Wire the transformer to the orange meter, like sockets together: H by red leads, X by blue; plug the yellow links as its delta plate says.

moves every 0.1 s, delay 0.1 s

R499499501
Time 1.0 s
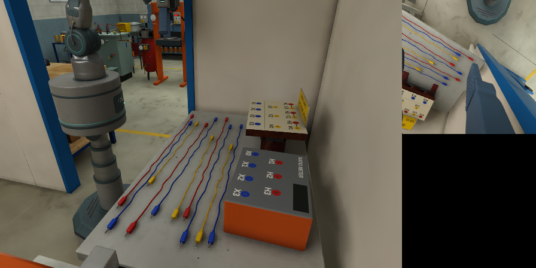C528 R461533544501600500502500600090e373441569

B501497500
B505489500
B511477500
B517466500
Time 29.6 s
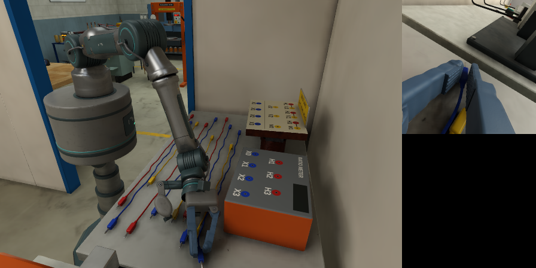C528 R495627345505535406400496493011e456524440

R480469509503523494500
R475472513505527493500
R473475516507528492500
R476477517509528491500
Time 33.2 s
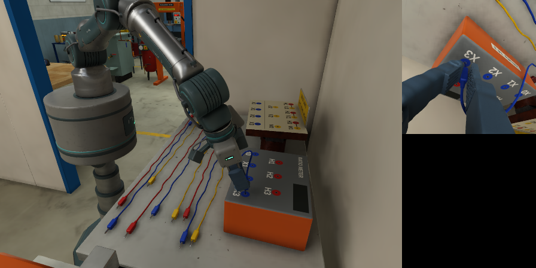C528 R523600373536593509492493599011e444504436

R498505502
R498504502
hold
hold
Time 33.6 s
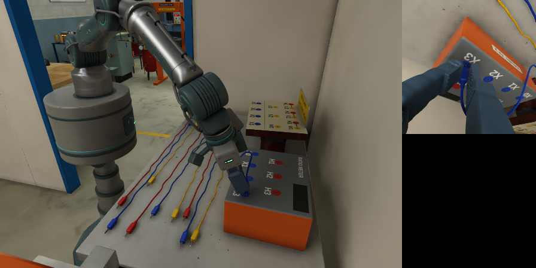C528 R523602373537593509492494599011e444504436

hold
R498504502
R499508502
R499512502
R499514502
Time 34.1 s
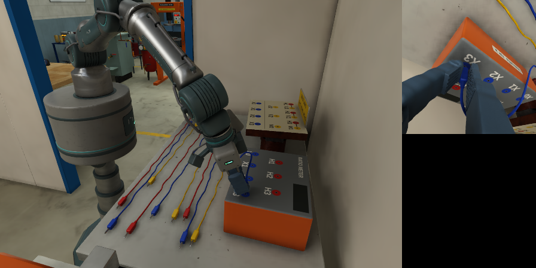C528 R523603373537593509492494599011e444505436

R499514503
R498512503
hold
hold
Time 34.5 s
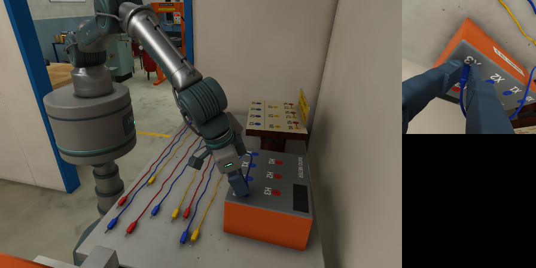C528 R523604373537592508492495600011e444506435

hold
R498507503
R498502503
R498499503
R498497503
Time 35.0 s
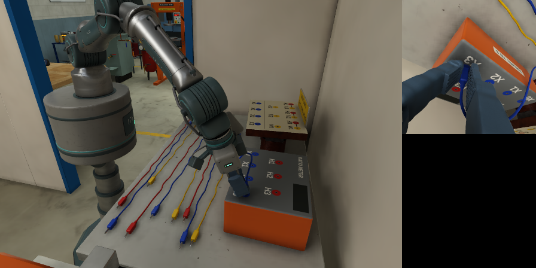C528 R523604373537593508492494599011e444506435

hold
hold
R498497503501500500514
hold
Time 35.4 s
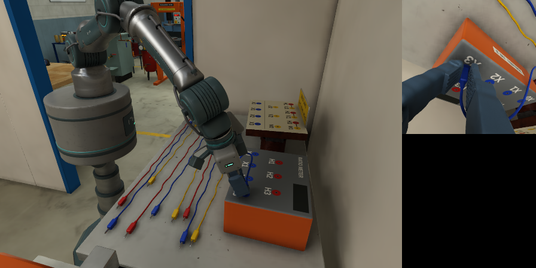C528 R523604373536593509492494599011e444505436

hold
hold
hold
hold
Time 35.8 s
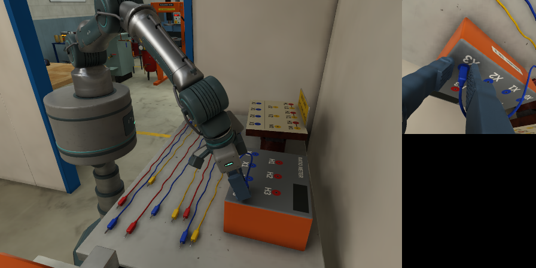C528 R523604373536593509492493599025e444505435

R498494503501500500500
R496486503503502500500
R493477507505504500500
R490472513508505500500
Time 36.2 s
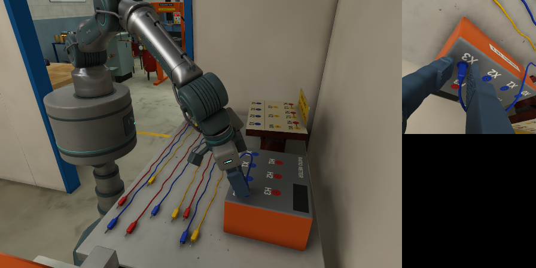C528 R522602374536593511493491599025e444505436

R486473527512508500500
R483482541516511501500
R482492553519513501500
R483502559522514502500
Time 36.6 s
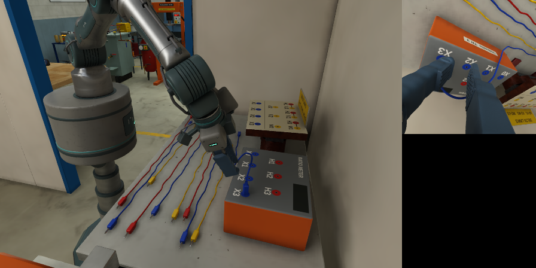C528 R517592386538589523506472596025e440494438

R484508560524516504500
R485511559525516506500
R487512558526516507500
R488512557526517507500
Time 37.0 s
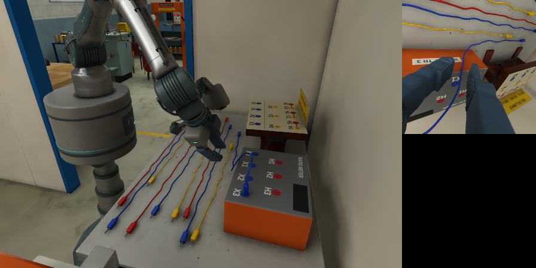C528 R511596410541580543529444578025e437487442

R489513556525517509500
R490513556525517510500
R491513555525516511500
R492513554525516512500
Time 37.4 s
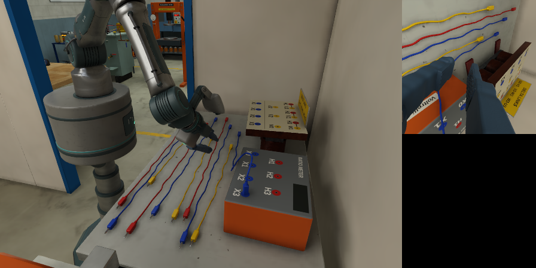C528 R508602433545567559552427544025e438486443

R494513553524516513500
R496513553523516513500
R499513554523516514500
R501513554523516515500
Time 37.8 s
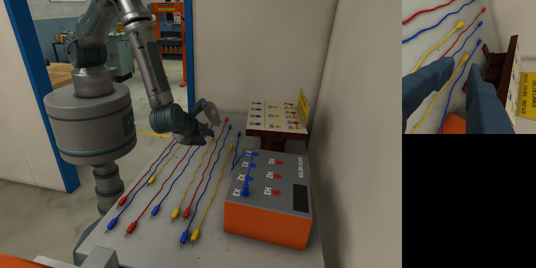C528 R506608454550553569571429504025e443490444

R505513554522516515500
R510513554521515515500
R518513552520514515500
R527512550519514515500
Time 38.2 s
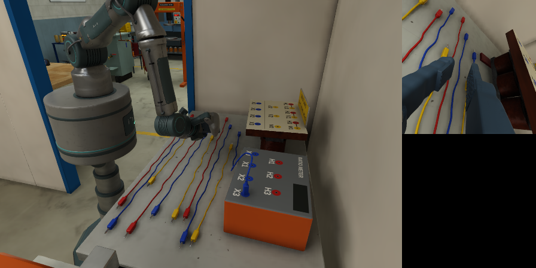C528 R510614477555542572581451467025e451496448

R536510545517513514500
R544509539516513513500
R546509530513511511500
R543511521509507507500
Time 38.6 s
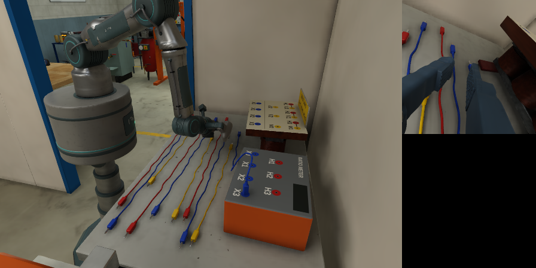C528 R524618492560536572580475445025e464503459

R535510512504504504500
R524509506501502501500
R514507502
R507506500
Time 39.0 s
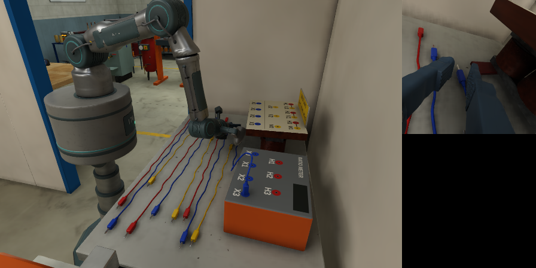C528 R540623499562534571577487438025e471511466

R504503500
hold
R500499501
hold
hold
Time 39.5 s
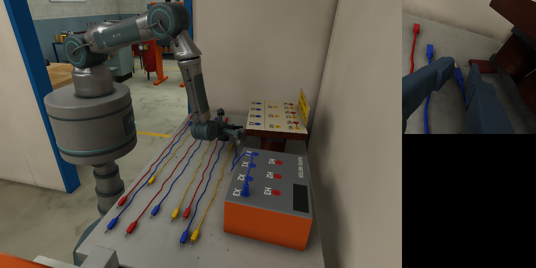C528 R541625498562534570577486438025e472514467

hold
hold
R499499500
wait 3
R502500504501498500500
R504502507503495501500
